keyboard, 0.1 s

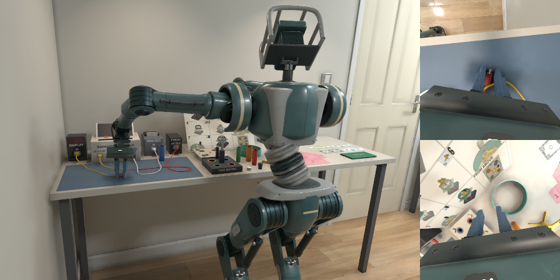R 160 275 1533, 4 96 26, 98 0 -18, 28. L -361 445 1115, 0 97 -26, -100 -1 -2, 20. Base. Camera 460, 1 24 97, 100 -3 0

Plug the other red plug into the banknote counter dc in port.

L> x1
